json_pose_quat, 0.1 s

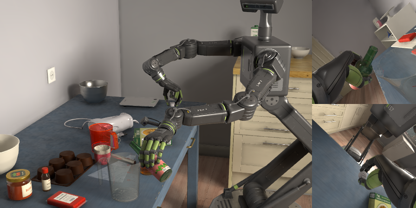R 455 -25 120, -1 0 -100, -100 8 1, 19, tips 14 27 124, 24 61 125, 6 62 125, -10 43 56, -22 42 51. L 585 746 149, 22 54 -81, -37 -72 -58, 32, tips 19 -18 124, 24 -62 125, 4 -68 125, -12 -72 121, -28 -67 109. Camera 588 2037 753, -2 -96 -29, -100 3 -1
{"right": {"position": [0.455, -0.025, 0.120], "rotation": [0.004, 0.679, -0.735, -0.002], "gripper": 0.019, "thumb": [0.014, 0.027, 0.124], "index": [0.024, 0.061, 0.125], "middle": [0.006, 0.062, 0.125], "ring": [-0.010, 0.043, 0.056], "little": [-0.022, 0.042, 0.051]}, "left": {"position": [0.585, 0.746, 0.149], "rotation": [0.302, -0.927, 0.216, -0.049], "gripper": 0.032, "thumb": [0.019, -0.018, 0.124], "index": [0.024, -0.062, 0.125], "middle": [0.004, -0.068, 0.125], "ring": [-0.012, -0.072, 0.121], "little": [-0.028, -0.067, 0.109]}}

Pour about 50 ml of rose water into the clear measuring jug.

{"right": {"gripper": 0.004, "thumb": [0.016, 0.049, 0.117], "index": [0.022, 0.051, 0.122], "middle": [0.006, 0.052, 0.121], "ring": [-0.010, 0.042, 0.056]}, "left": {"position": [0.585, 0.746, 0.151], "rotation": [0.302, -0.927, 0.216, -0.048], "gripper": 0.017, "thumb": [0.020, -0.063, 0.107], "index": [0.020, -0.039, 0.116], "middle": [0.004, -0.055, 0.121], "ring": [-0.012, -0.067, 0.120], "little": [-0.027, -0.065, 0.108]}}
